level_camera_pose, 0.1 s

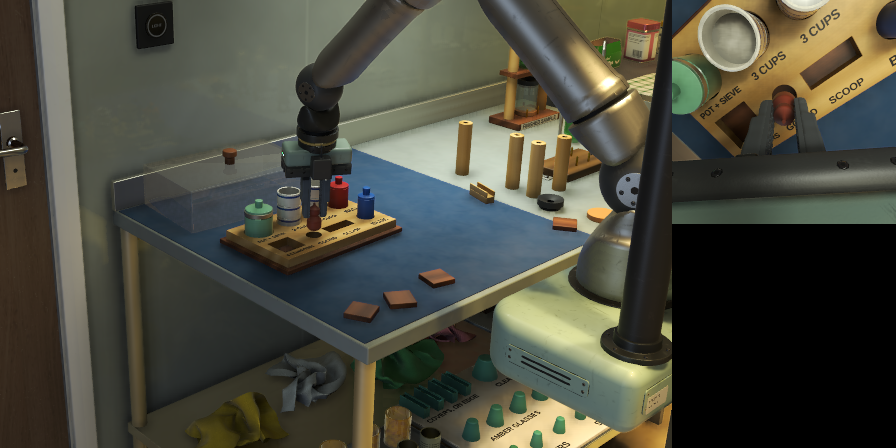R -20 663 1638, -2 99 10, 97 0 23, 18. Camera 738, 1 39 92, 100 -3 0
R495666659498599510597500523018

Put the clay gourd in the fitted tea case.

R495666660498599510597500523014
